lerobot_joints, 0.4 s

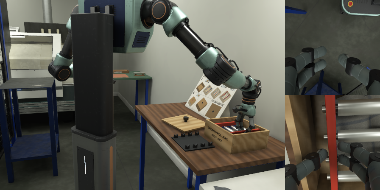R joints -3 48 73 50 -76 -64, 376 -569 89, -1 0 -100, 63 78 0, 15, tips 0 -16 145, 12 16 146, -12 16 147. L joints -21 21 123 20 -100 12, 303 299 137, 0 0 -100, -100 0 0, 18, tips 0 18 145, 12 -17 147, -12 -17 147. Torso joints 935. Base. Camera -787 -682 525, 82 52 -24, 54 -84 3
{"right_j1.pos": -3.1, "right_j2.pos": 48.4, "right_j3.pos": 72.9, "right_j4.pos": 50.2, "right_j5.pos": -76.0, "right_j6.pos": -64.2, "right_grip.pos": 12, "right_thumb_x.pos": 0.0, "right_thumb_y.pos": -16.0, "right_thumb_z.pos": 145.0, "right_index_x.pos": 11.5, "right_index_y.pos": 16.0, "right_index_z.pos": 146.2, "right_middle_x.pos": -11.5, "right_middle_y.pos": 15.9, "right_middle_z.pos": 146.6, "left_j1.pos": -21.2, "left_j2.pos": 21.0, "left_j3.pos": 123.0, "left_j4.pos": 19.9, "left_j5.pos": -99.7, "left_j6.pos": 11.6, "left_grip.pos": 14, "left_thumb_x.pos": 0.0, "left_thumb_y.pos": 17.8, "left_thumb_z.pos": 145.4, "left_index_x.pos": 11.5, "left_index_y.pos": -17.4, "left_index_z.pos": 146.9, "left_middle_x.pos": -11.5, "left_middle_y.pos": -17.1, "left_middle_z.pos": 146.6, "t1.pos": 935.5, "forward.pos": 0.0, "left.pos": 0.0, "turn_left.pos": 0.0}

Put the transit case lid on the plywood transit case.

{"right_j1.pos": -3.7, "right_j2.pos": 49.5, "right_j3.pos": 74.6, "right_j4.pos": 51.2, "right_j5.pos": -76.8, "right_j6.pos": -62.5, "right_grip.pos": 24, "right_thumb_x.pos": 0.0, "right_thumb_y.pos": -27.0, "right_thumb_z.pos": 145.0, "right_index_x.pos": 11.5, "right_index_y.pos": 25.8, "right_index_z.pos": 146.2, "right_middle_x.pos": -11.5, "right_middle_y.pos": 25.7, "right_middle_z.pos": 146.6, "left_j1.pos": -21.2, "left_j2.pos": 21.0, "left_j3.pos": 123.0, "left_j4.pos": 19.9, "left_j5.pos": -99.7, "left_j6.pos": 11.6, "left_grip.pos": 14, "left_thumb_x.pos": 0.0, "left_thumb_y.pos": 17.3, "left_thumb_z.pos": 145.4, "left_index_x.pos": 11.5, "left_index_y.pos": -17.5, "left_index_z.pos": 146.9, "left_middle_x.pos": -11.5, "left_middle_y.pos": -17.1, "left_middle_z.pos": 146.6, "t1.pos": 935.6, "forward.pos": 0.0, "left.pos": 0.0, "turn_left.pos": 0.0}
